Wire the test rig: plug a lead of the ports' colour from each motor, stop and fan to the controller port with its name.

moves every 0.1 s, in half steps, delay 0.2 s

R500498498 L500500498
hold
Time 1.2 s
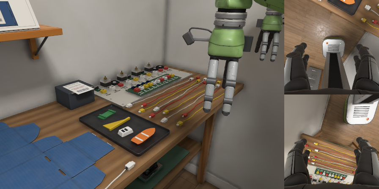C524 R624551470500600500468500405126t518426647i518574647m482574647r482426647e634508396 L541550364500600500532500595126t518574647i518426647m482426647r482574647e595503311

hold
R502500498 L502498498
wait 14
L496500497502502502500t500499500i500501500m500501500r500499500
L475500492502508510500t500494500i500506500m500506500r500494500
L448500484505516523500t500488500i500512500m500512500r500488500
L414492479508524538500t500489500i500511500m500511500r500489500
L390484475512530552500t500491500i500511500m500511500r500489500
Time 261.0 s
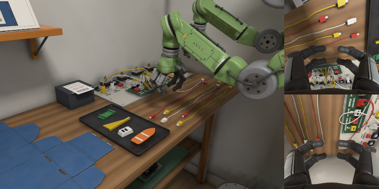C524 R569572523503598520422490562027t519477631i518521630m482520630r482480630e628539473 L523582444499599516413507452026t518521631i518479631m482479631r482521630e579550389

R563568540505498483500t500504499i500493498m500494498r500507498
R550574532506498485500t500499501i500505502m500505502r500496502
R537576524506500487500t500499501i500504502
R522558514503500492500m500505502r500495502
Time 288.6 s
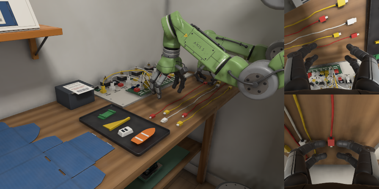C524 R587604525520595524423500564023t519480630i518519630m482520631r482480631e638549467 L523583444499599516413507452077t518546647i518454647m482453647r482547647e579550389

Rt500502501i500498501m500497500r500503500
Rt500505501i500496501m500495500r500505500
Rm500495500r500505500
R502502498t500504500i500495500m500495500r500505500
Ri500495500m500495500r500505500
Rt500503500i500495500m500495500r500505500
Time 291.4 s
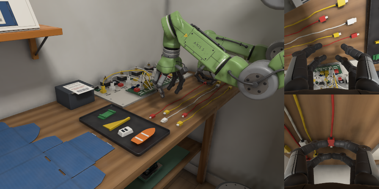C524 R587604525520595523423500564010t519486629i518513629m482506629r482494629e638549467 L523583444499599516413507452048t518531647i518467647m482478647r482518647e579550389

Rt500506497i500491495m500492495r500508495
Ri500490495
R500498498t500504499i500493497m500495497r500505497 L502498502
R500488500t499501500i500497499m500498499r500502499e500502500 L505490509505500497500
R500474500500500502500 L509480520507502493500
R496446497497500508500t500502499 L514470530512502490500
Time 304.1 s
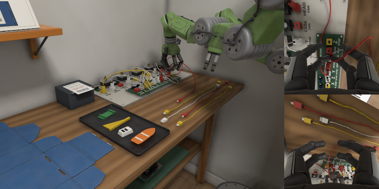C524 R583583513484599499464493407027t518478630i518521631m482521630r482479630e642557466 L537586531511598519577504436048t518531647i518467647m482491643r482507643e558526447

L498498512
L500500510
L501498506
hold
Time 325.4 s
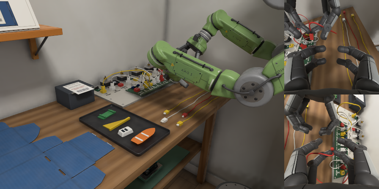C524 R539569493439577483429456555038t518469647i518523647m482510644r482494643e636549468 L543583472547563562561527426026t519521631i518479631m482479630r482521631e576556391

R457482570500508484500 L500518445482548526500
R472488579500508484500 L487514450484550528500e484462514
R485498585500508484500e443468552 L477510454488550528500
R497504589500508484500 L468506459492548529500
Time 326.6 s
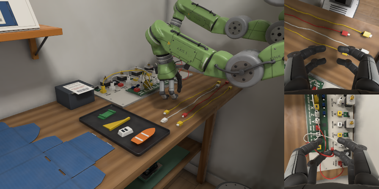C524 R528568545469594488427484566038t518469647i518523647m482510644r482494643e602524503 L529588445524597506455516412026t519521631i518479631m482479630r482521631e573546394

R502550553502504490500 L477482503514546526500e509518491
R502564525e489500517 L477478507514546524500e507514495
R501562504 L486482500513540522500
R503540496 L502486490511532518500e521512483
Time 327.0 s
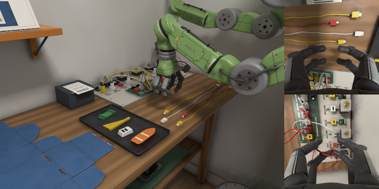C524 R528576559477597488428491569038t518469647i518523647m482510644r482494643e597521511 L523585445507599510426512434026t519521631i518479631m482479630r482521631e575550392

R501516496 L510492487506520511500e521502483
L507494493503508505500
Re500520498
L500500500
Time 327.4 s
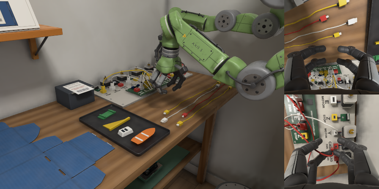C524 R528583559476597489428490569038t518469647i518523647m482510644r482494643e597523511 L523582444498599517413507451026t519521631i518479631m482479630r482521631e579551389

hold
R502498498
hold
R502500498
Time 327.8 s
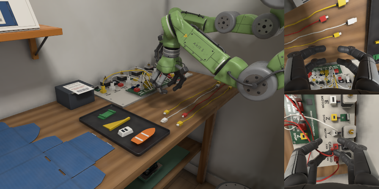C524 R528584559476597489428490569038t518469647i518523647m482510644r482494643e597524511 L523582444499599517413507451026t519521631i518479631m482479630r482521631e579551389

R495504505500498500500
R488508512498496498500
R484510514496496497500
R484510512496496497500
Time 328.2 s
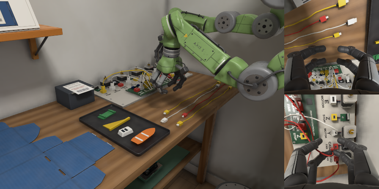C524 R527584560477597489427490568038t518469647i518523647m482510644r482494643e596522513 L523582444499599517413507451026t519521631i518479631m482479630r482521631e579551389

R493506507
R500502500
hold
hold
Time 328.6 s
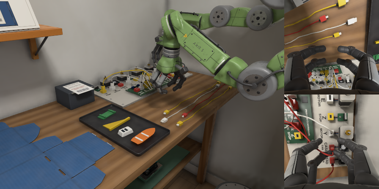C524 R524587562479597486426493566038t518469647i518523647m482510644r482494643e592518516 L523582444499599517413507451026t519521631i518479631m482479630r482521631e579551389

R500500498
hold
hold
hold
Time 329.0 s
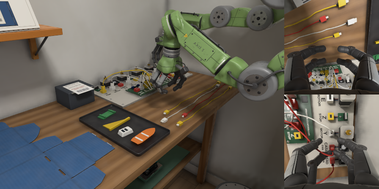C524 R524587562478597486426493567038t518469647i518523647m482510644r482494643e592518516 L523582444499599517413507451026t519521631i518479631m482479630r482521631e579551389

hold
hold
R505496497
hold
hold
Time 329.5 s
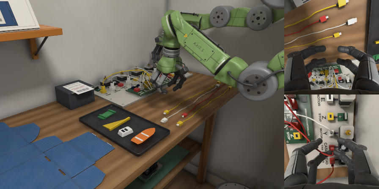C524 R525587562478597486426493567038t518469647i518523647m482510644r482494643e592518516 L523582444499599517413507451026t519521631i518479631m482479630r482521631e579551389

hold
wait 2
R502500498496500501500
R502500498493502503500
R504502499495502503500
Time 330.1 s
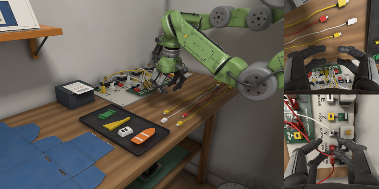C524 R525587562478596485426493567038t518469647i518523647m482510644r482494643e592518516 L523582444499599517413507451026t519521631i518479631m482479630r482521631e579551389

R504504501
R504504501
R504502501
R504504499
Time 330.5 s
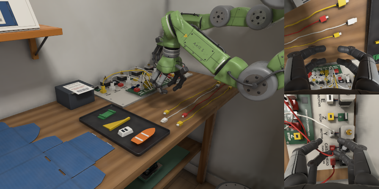C524 R525588563477596483426494567038t518469647i518523647m482510644r482494643e593518517 L523582444499599517413507451026t519521631i518479631m482479630r482521631e579551389

R502504498
hold
R503502496
hold
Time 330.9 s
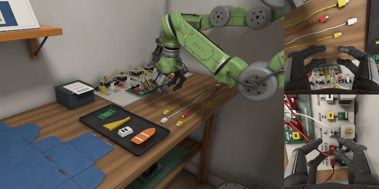C524 R525589563477596484426494567038t518469647i518523647m482510644r482494643e593518518 L523582444499599517413507451026t519521631i518479631m482479630r482521631e579551389

hold
hold
R501508496
R501518494502498500500
R503524492
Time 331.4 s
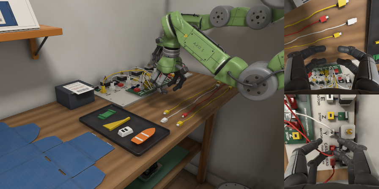C524 R525589563477596484426493567038t518469647i518523647m482510644r482494643e593518518 L523582444499599517413507451026t519521631i518479631m482479630r482521631e579551389

R503528490
R503526490
R506530489
R505530491496500499500
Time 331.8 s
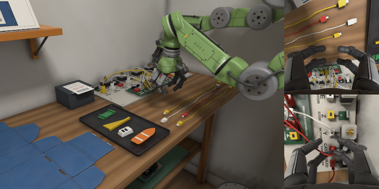C524 R525591562476596486426492567038t518469647i518523647m482512643r482495642e593520517 L523582444499599517413507451026t519521631i518479631m482479630r482521631e579551389

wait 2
R505528491
R505522493
R503510494
R503502496
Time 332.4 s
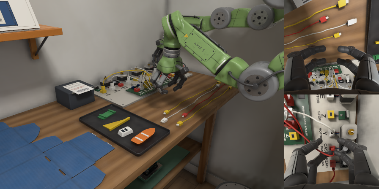C524 R525591562476596486426491567038t518469647i518523647m482512643r482495641e593520517 L523582444499599517413507451026t519521631i518479631m482479630r482521631e579551389

R503496496
R503494496
hold
hold
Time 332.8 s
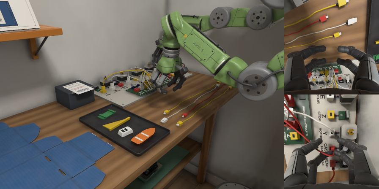C524 R525591562477596485426493567038t518469647i518523647m482512644r482495642e593519517 L523583444499599517413507451026t519521631i518479631m482479630r482521631e579551389

Rt500490497i500519497m500519498r500478500
R503494496t500485500i500524500m500547500r500444501
R503486494m500552498r500440500
R507476495m500524501r500472501e505502497
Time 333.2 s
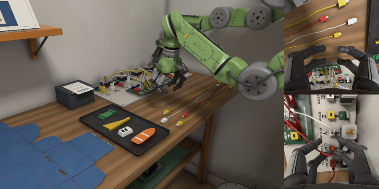C524 R525591562477596484426493567052t518463646i518532646m482519643r482487642e593519517 L523582444499599517413507451026t519521631i518479631m482479630r482521631e579551389

R516460502505500497500m500499501r500500501e507502493
R527442510509500491500m500490503r500510503
R538428516514500488500
R546422519517500484500
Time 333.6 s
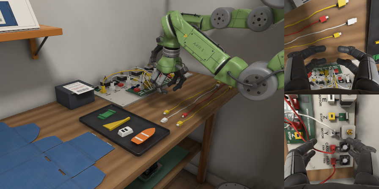C524 R527584563478597486426493567076t518454647i518546647m482552645r482448645e595519515 L523582444499599517413507451026t519521631i518479631m482479630r482521631e579551389

R549416524517500484500
R545416523517500484500
R538426516514500486500
R527438508510500489500
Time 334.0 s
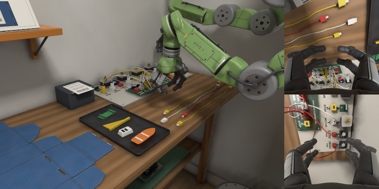C524 R536568568488599498425492566076t518454647i518547647m482547647r482453647e597514513 L523582444499599517413507451026t519521631i518479631m482479630r482521631e579551389

R514462502
hold
hold
hold
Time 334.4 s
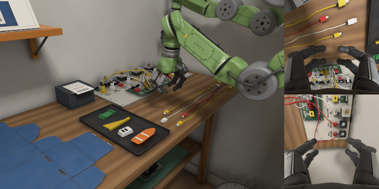C524 R541558570493600503425493566076t518454647i518547647m482547647r482453647e598510513 L523582444499599517413507451026t519521631i518479631m482479630r482521631e579551389

hold
hold
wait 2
R519498485502500502500t500501499i500495496m500495497r500505497
R537498467505500505500t500507494i500489489m500489490r500511490
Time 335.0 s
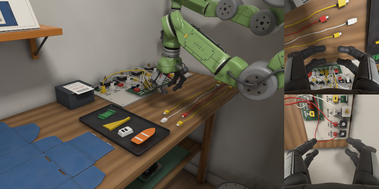C524 R541558570494600503425493566076t518454647i518547647m482547647r482453647e597510513 L523582444499599517413507451026t519521631i518479631m482479630r482521631e579551389

R558496448507500509500t500508492i500487485m500487486r500513486e559556446
R572494436508500511500t500509489i500489488m500489487r500511487e571560432
R584494430508500511500t500511489i500490494m500490493r500510493e580558425 Le498500502
R584494428509500509500i500490498m500490497r500510497
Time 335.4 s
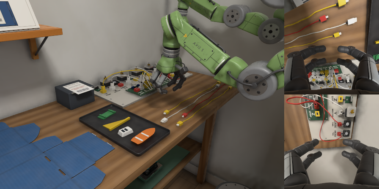C524 R551557561488599508425485565052t518463638i518532632m482532633r482468633e609520502 L523582444499599517413507451026t519521631i518479631m482479630r482521631e579551389

R586500430509500505500t501505496i500495499m500494499r500506499
R585510434510500502500t500504499i500495500m500495500r500505500
R584526440509502493500t500506499i500496500m500496500r500504500
R583542450509504483500t500503500i500499500m500499500r500501500
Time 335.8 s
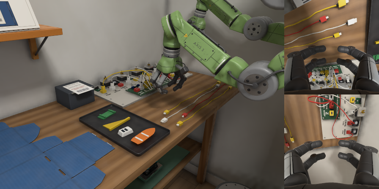C524 R568557547482597517427475563035t518472631i518523630m482523631r482477630e626531485 L523582444499599517413507451026t519521631i518479631m482479630r482521631e579551389

R579558458508504475500t500506498i500493497m500493497r500507497
R578566463507504469500t500501500i500499500m500499500r500501500
R578566465507506467500t500501499i500497499m500497499r500503499
R578566465507506467500t500508497i500488495m500488495r500512495
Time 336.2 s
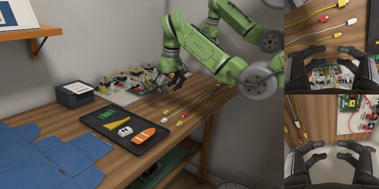C524 R583566538494597523426480564024t518478630i518519629m482519629r482481629e634538475 L523582444499599517413507451026t519521631i518479631m482479630r482521631e579551389

R576568467509506469500t500501500i500499500m500499500r500501500
R569574470508506471500t500500501i500505502m500505502r500495502
R556578476506504477500t500497502
R541580482503502482500r500496502
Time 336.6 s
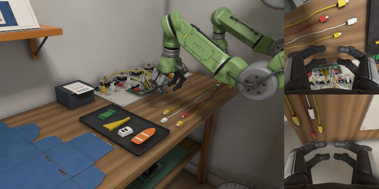C524 R601583531519594529426495567019t518480629i518516629m482516629r482484629e644546464 L523582444499599517413507451026t519521631i518479631m482479630r482521631e579551389

R524560489502502490500
R509532495
R502510498
R500502498
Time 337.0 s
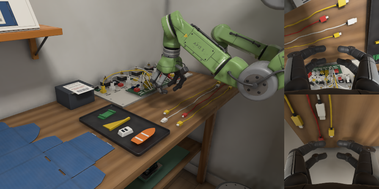C524 R607595529527591530426500568025t518479630i518520630m482520630r482480631e647551461 L523582444499599517413507451026t519521631i518479631m482479630r482521631e579551389

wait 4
R500500500
hold
hold
R502498500
hold
hold
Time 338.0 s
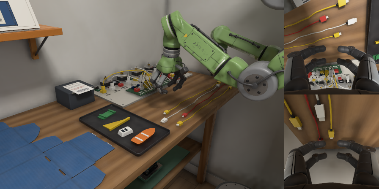C524 R607596529527592530426500568025t518479630i518520630m482520630r482480631e647551461 L523582444499599517413507451026t519521631i518479631m482479630r482521631e579551389

R500506498
R500516498502500500500
R500522500
R500524500
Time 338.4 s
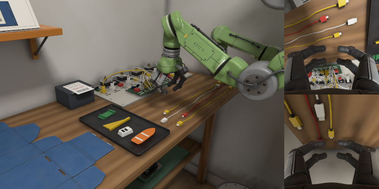C524 R607597529527592530426500568025t518479630i518520630m482520630r482480631e648552461 L523582444499599517413507451026t519521631i518479631m482479630r482521631e579551389

R502522498
R502518498
R502514498
R500510498
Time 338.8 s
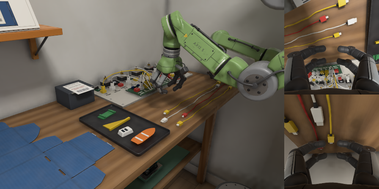C524 R607601529527591530426500568025t518479630i518520630m482520630r482480631e648553460 L523582444499599517413507451026t519521631i518479631m482479630r482521631e579551389

hold
Ri500500501
hold
Rt500501501
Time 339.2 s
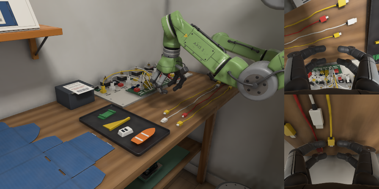C524 R607603529527591530426499568024t518479630i518520630m482520630r482480631e648553460 L523582444499599517413507451026t519521631i518479631m482479630r482521631e579551389

R502502498500502498500t500503501i500498501m500498500r500502500
Rt500505501i500496501m500495501r500505500
R500502500500500500500t500504500i500495500m500495500r500505500
Rt500503500i500495500m500495500r500505500
R502500500t500503500i500495500m500495500r500505500
